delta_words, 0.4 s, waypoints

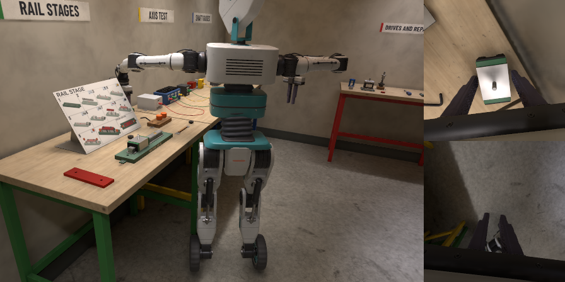R 532 466 1851, 0 100 0, 69 0 -72, 22. L -528 564 1811, 0 100 0, -70 0 71, 74. Base. Camera 588, 2 38 92, 100 -5 0

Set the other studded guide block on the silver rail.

R right 0 L up 7 close 26 B500500500
